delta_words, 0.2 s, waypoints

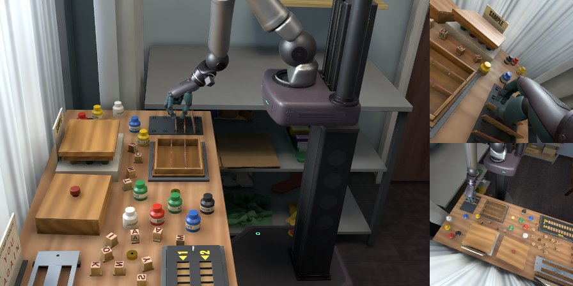R -87 824 1624, -7 100 -2, -99 -7 -7, 12, tips 15 34 125, 24 60 125, 6 60 125, -10 40 66, -22 39 60. Base. Camera 1693, 2 50 87, 100 -5 0

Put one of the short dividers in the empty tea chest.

R left 8 down 10 away 47 tipaway 0 open 1t500500500i500500500m501501500r500500499l500500500 B499501500
